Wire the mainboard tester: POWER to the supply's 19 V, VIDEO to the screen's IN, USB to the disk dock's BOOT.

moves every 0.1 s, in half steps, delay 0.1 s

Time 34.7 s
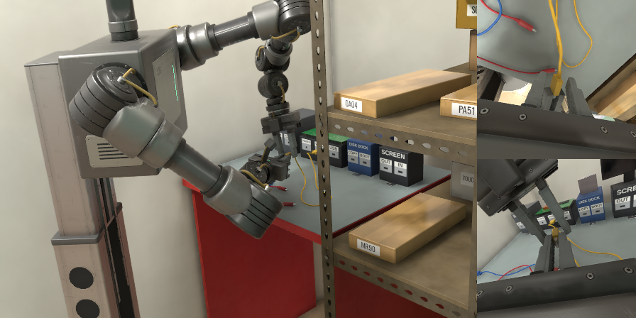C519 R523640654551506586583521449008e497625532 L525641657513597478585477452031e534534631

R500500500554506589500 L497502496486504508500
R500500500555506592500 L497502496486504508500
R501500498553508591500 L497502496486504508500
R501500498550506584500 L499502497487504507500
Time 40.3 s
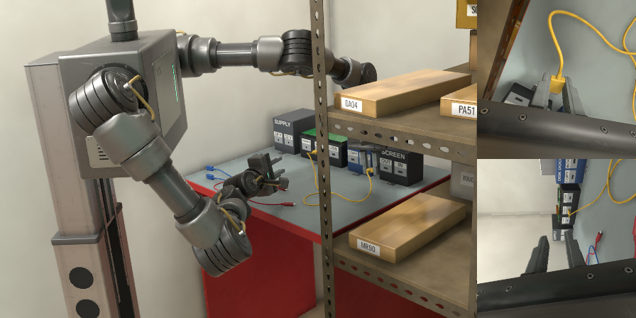C519 R518642645551506586516597483025e480640522 L587658654509599508416503554019e534560620

L555524512511536492500
L549522518511532492500
L536516517508524493500
hold
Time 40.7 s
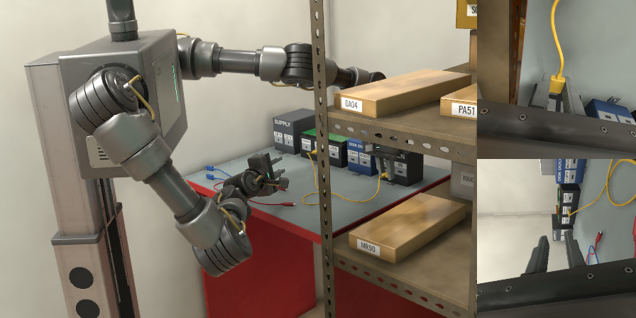C519 R518642645551506586516597483025e480640522 L598664656516598514433501574019e535569625

L504500502
hold
hold
hold
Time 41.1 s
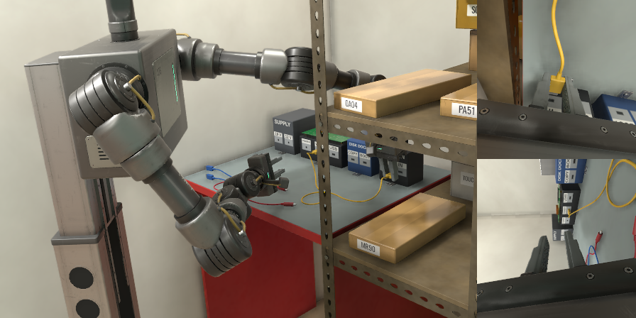C519 R518642645551506586516597484025e480640522 L601665657519597515437500577019e535570627

L511500506
L520502513502502501500
L519502515
L514500512
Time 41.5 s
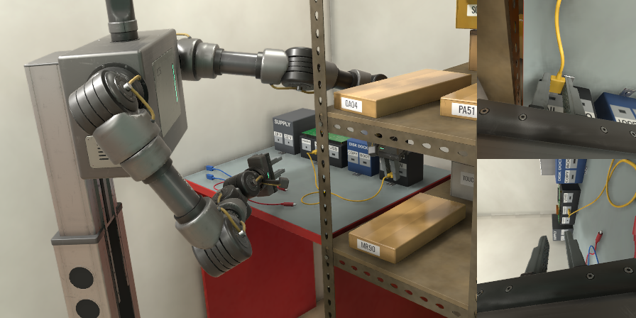C519 R518642645551506586516597484025e480640522 L603665658518597515437500578019e536571630

L510498508
L506498506
L508500507
L510500508
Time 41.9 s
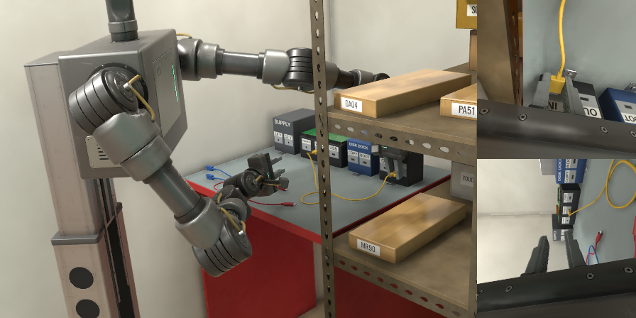C519 R518642645551506586516597484025e480640522 L605665660518597515437499578019e536572635

L510500510
L510500510
hold
L506500506
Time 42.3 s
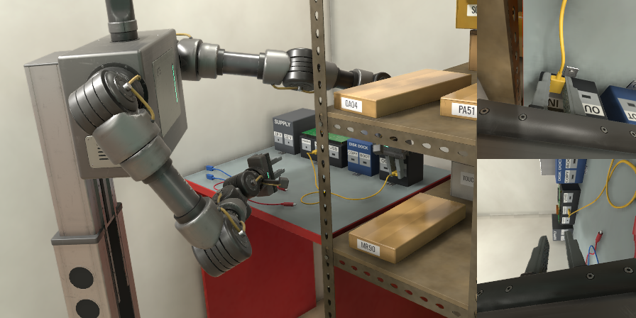C519 R518642645551506586516597484025e480640522 L606665661518597515437500578019e537573639

hold
hold
L504500502
L500500500500500500500
L498500499
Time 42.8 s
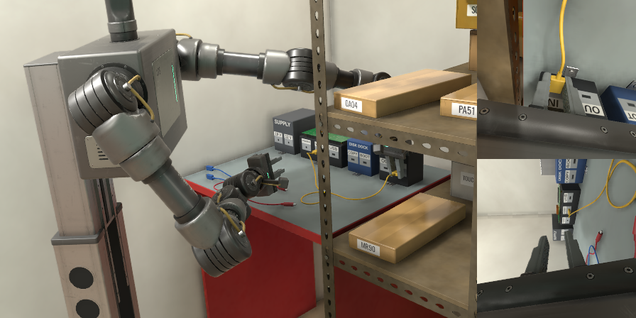C519 R518641645551506586516597484025e480640522 L606665661518597515437500578019e537574639

hold
hold
hold
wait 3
L496500498
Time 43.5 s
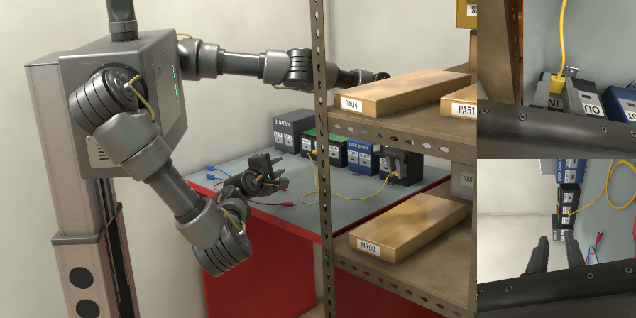C519 R518642645551506586516597483025e480640522 L606665661518597515437500578019e537573639

hold
hold
L498498499500500500500
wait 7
L498498499500500500515
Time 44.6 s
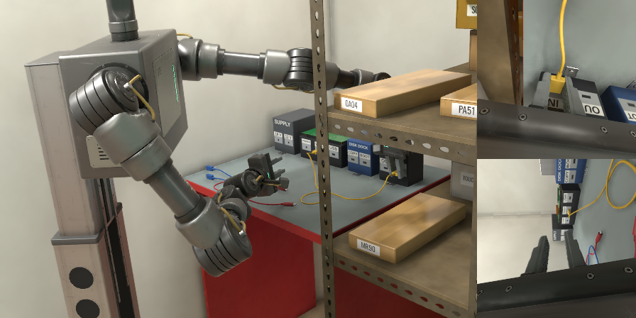C519 R518642645551506586516597483025e480640522 L606665661518597515437500578019e537573638

hold
hold
hold
hold
L496484498
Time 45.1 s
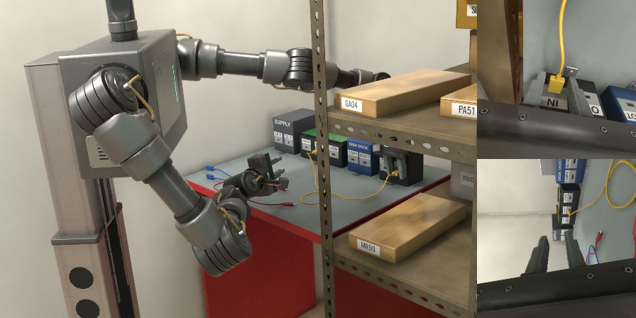C519 R518642645551506586516597484025e480640522 L606664661518597515437500578034e537573638

L492458493499500502489
R499498497501500503500 L480442498500490504500
R499498497502502505500 L464446512501474507500
R499500497504502509500 L451462528500464509500
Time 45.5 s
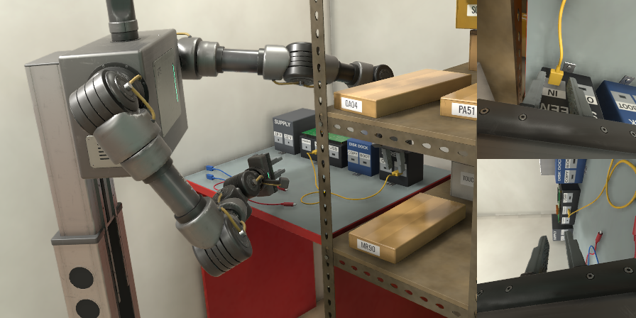C519 R518642645551506586515597484025e480640522 L604658660516597515435499576029e537567633

R499500497506502510500 L442476539501460510500
R500500496504504509500 L435486544501460510500
R500500496504504509500 L432490545501460510500
R500500496506502510500 L429494543501460510500
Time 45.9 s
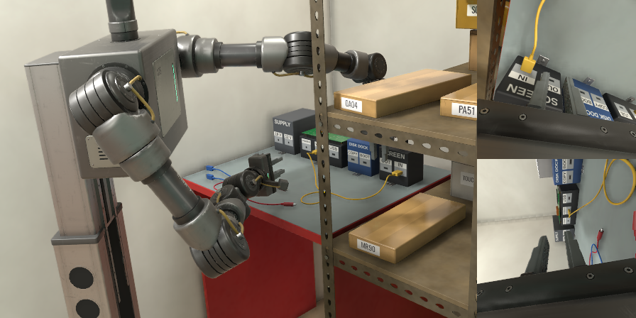C519 R518642644552507585508599486025e478641522 L593652668506598519417494556023e536560629

R500500496506502510500 L424496543503460511500e501482498
R499500497505504512500 L421498544503462511500e502478501
R499500497507504513500 L418498542504462509500e499486497
R498498495508504511500 L413498542504460509500e502492496
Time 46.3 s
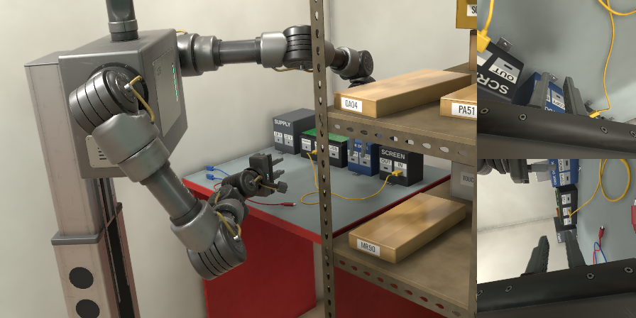C519 R518642643554508584500600490025e476642521 L577651677493598520405487530023e536556629

R498498495508502511500 L411500538504460509500e503494499
R500500496509504512500 L406502538505460507500
R503498495509504512500 L404500538505462507500
R501498494508504514500 L396502539505462507500
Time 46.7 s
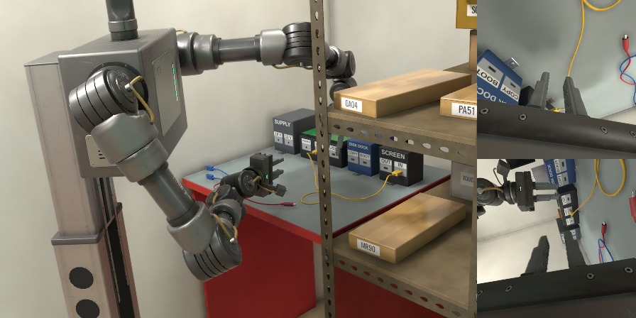C519 R518641642555508583491600496025e474643521 L558651685482597519402482501023e536555628

R498496495510504515500 L392502539506462506500
R498498495513504514500 L387504536507462504500e502506508
R501498494513504514500 L386502533507464504500e504506514
R501498494513504514500 L385502531505466503500e506508522
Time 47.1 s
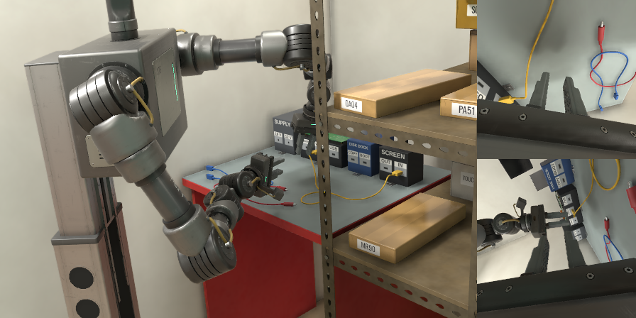C519 R518641641557507582481598504025e471644521 L536651693474595517406479473023e536556630

R500496496513504514500 L388504530506468501500e506514526
R500498496513504514500 L387508527507472499500e506516531
R501496494515502515500 L386506524507474499500
R501496494515502515500 L387506523506476497500
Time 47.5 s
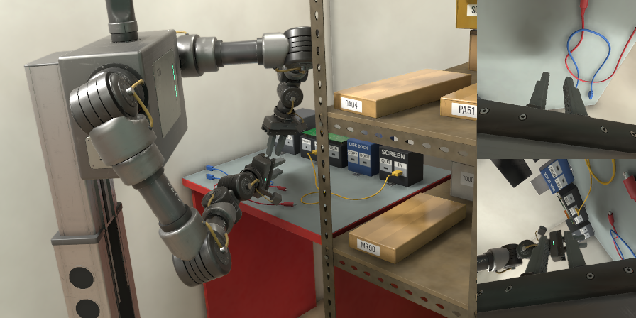C519 R518640640558505581471595514025e468646522 L511653700470594514415480451023e537559635

R501498494515504515500 L388508521505478496500
R500496496516504513500 L385512519506480494500
R500496496516502513500 L387514518505482491500
R500498496516502513500 L394518515505486491500
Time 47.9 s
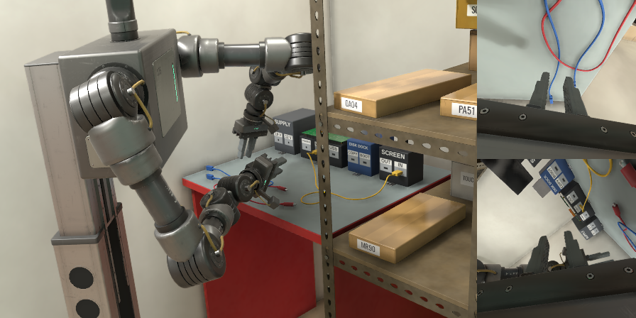C519 R519640639560503580462589525025e465647521 L488654704471595513424485437023e538565647

R500498496514502512500 L404520513505488491500e483536607
R500498496512502511500 L424526509502490492500e479536596
R502498496510502508500 L443530508501492494500
R501498498506502506500 L467522507500496496500
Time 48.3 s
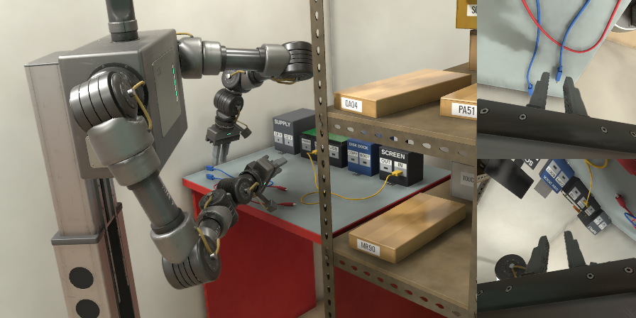C519 R519639638560500580454582535025e463648521 L468659707476596514429492430023e535573668

R501498498 L486510501
hold
hold
hold
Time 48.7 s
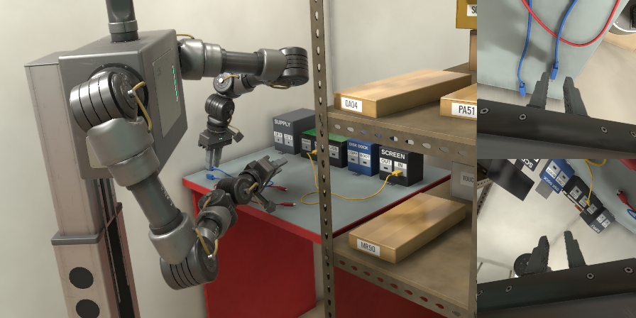C519 R519639638561500579453580537025e462648522 L463662708478597513430494428023e532577675

hold
L502500501
hold
hold
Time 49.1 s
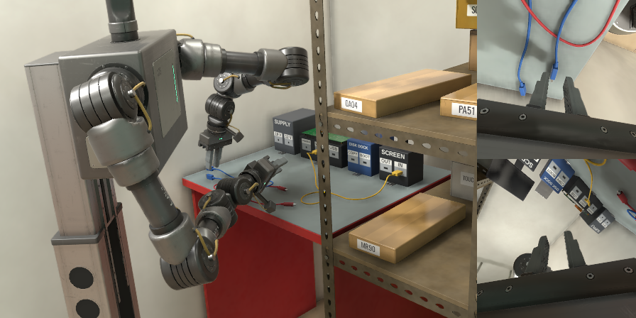C519 R519639638561500579453580537025e462648522 L463662708478597513430494429023e532577675

L500504500
L498518504
L494532506500502500500
L492536507
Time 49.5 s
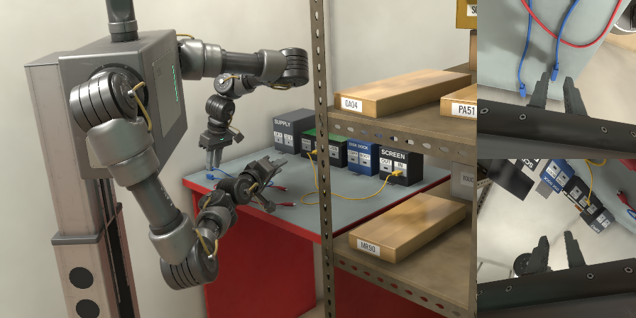C519 R519639638561500579453580537025e462648522 L463663708478597513430494429023e532579674

L492534507
L495528504
L496522503
L497512501
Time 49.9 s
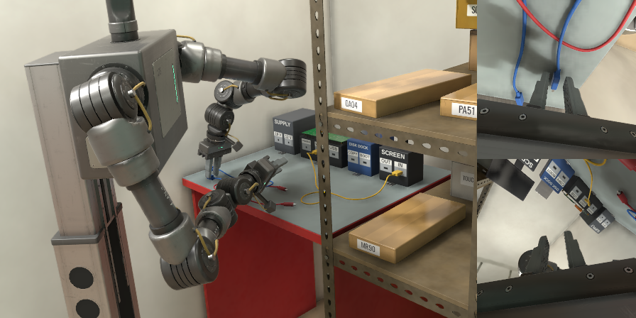C519 R519639638561500579453580537025e462648522 L462671709478597513430494429023e530586674

hold
hold
L500498500500502500476
hold
hold
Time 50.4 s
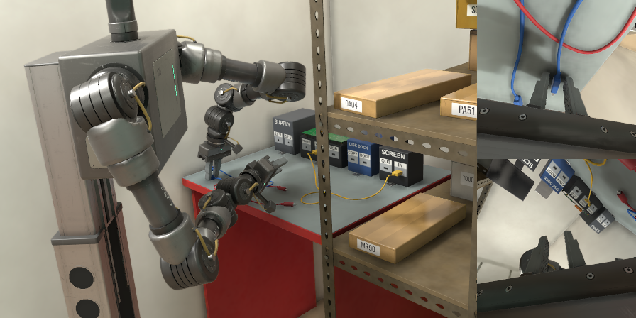C519 R519639638561500579453580537025e462648522 L461672709478597513429494430023e530588674

hold
hold
L500500500
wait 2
L504478497499492502500
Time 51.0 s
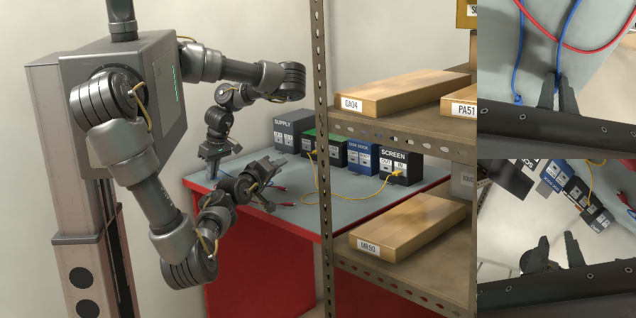C519 R519639638561500579453580537025e462648522 L461672709478597514429494430009e530588674

L506454494495484504500
L508438490493480505500
L510436490492480507500
R498500499503500504500 L526440487493474505500
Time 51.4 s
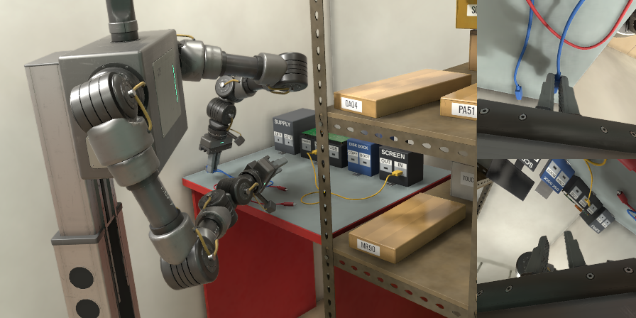C519 R519639638561500579453580537025e462648522 L463664708475596509436490424009e532579675

R499500497507502508500 L545450481494468503500
R498502495509504509500 L563466473495464502500
R498502495509504509500 L575482463494464499500
R499502497509504509500 L576494457494464499500
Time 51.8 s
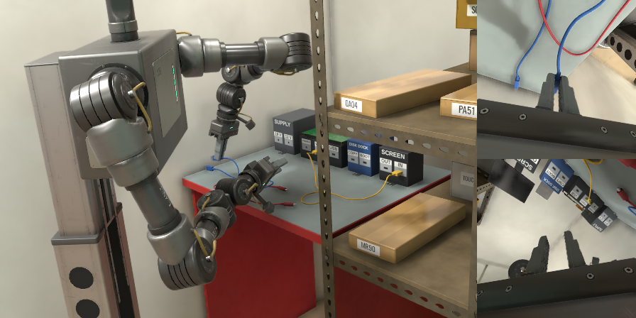C519 R519639637562499578450576541025e460649522 L471654705472596498455485412008e535565670

R498500499510504510500 L576496453494462499500e510460460
R498500499510504510500 L573498446494462499500e506460464
R497500496509502512500 L570496443492462498500
R497502496508502511500 L566494438492462498500
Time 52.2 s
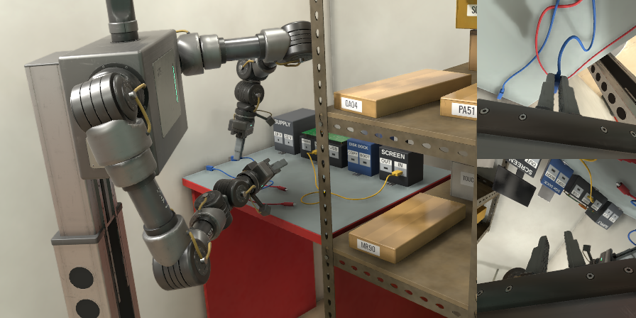C519 R518639637565499576446570547025e457650523 L487653695474596487479481404008e537557661

R497502496509502509500 L560492437494462499500
R499500497510502510500 L554488434494462499500
R499500497510502510500 L553486433492462498500
R497498496509502509500 L550484429493462496500
